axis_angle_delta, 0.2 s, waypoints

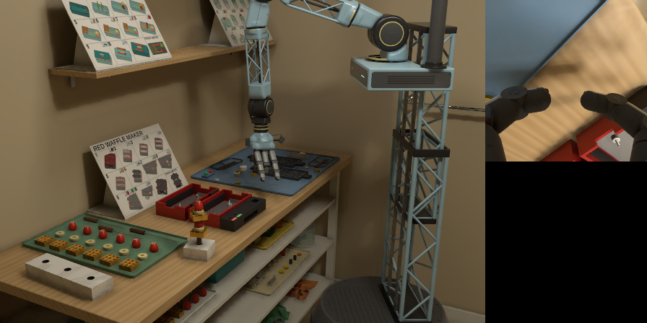R 537 -2 90, -1 8 -100, -25 96 8, 32, tips 0 -29 158, 30 124 157, 0 26 160, -30 125 157. Camera 613 2224 825, 0 -96 -29, -100 0 0

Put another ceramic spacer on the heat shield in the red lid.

position: -3.7 -5.5 0.0; rotation: 0.00 0.05 1.00 11.4; gripper: 3.2; thumb: 0.0 0.0 0.0; index: 0.0 0.0 0.0; middle: 0.0 -0.1 0.0
